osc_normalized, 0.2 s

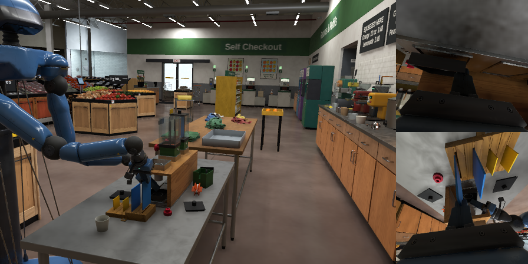R 663 50 176, 1 55 -83, -100 1 0, 3. L 622 284 46, 76 -1 -65, 2 100 0, 3. Base. Camera 1184 -1152 634, -23 96 -18, 97 24 3

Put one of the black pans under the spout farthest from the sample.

[0.000, 0.000, 0.000, 0.000, 0.000, 0.000, 0.99, 0.009, 0.004, -0.052, 0.000, 0.000, 0.000, 1.00, 0.000, 0.000, 0.000]
